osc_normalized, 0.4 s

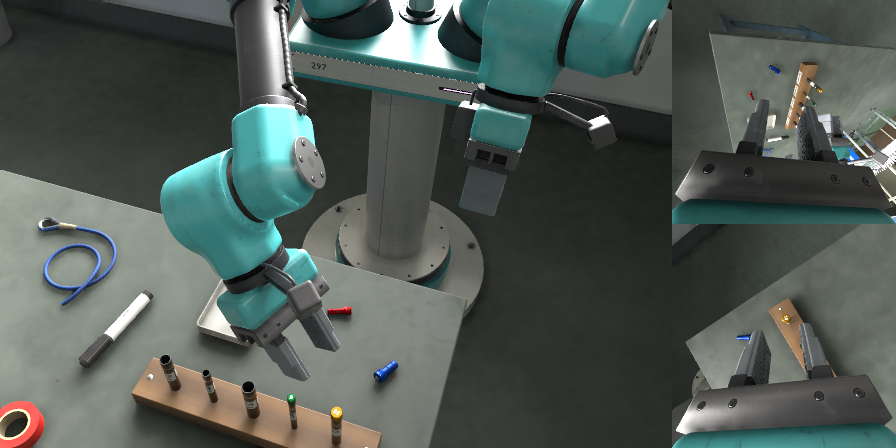R 854 53 190, 27 56 -78, 90 -43 1, 36. L 656 193 276, 41 -4 -91, 91 -6 41, 34. Camera 1173 179 788, -63 -19 -75, -29 96 0

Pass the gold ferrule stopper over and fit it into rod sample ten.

[-0.013, -0.032, 0.070, 0.000, 0.000, 0.000, 0.24, 0.000, 0.000, 0.000, 0.000, 0.000, 0.000, 0.28]
